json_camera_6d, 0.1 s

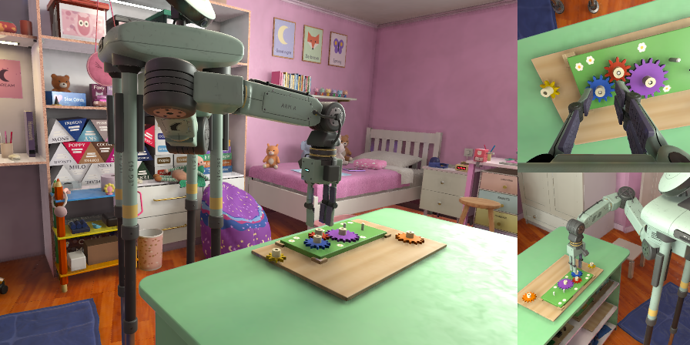R 146 111 861, -3 99 17, 89 -5 46, 36. Base. Camera 1100, 4 -98 -17
{"arm": {"position": [0.146, 0.111, 0.861], "rotation": [-0.461, -0.165, 0.872, 0.887, -0.048, 0.460], "gripper": 0.036}, "base": [0.000, 0.000, 0.000]}

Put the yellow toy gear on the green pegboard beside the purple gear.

{"arm": {"position": [0.102, 0.115, 0.830], "rotation": [-0.462, -0.172, 0.870, 0.886, -0.042, 0.462], "gripper": 0.036}, "base": [0.000, 0.000, 0.000]}
